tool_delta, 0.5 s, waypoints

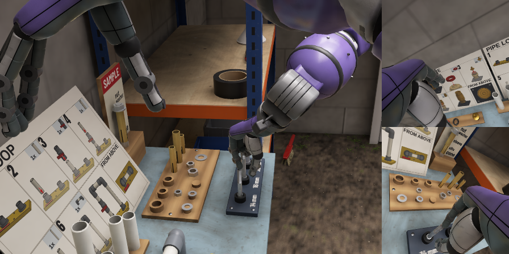R 82 498 772, -1 100 0, -61 -1 79, 12, tips 15 28 124, 15 65 125, 7 44 71, -10 41 66. L -102 148 345, 0 100 0, 100 0 8, 96, tips 15 12 123, 21 -106 124, 4 -106 125, -13 -107 122. Base. Camera 597, -3 45 89, 100 7 0

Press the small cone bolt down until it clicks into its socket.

R499504494501500499510t500494500i499509502m500500503r500500500 L500500500500500500500 B500500500
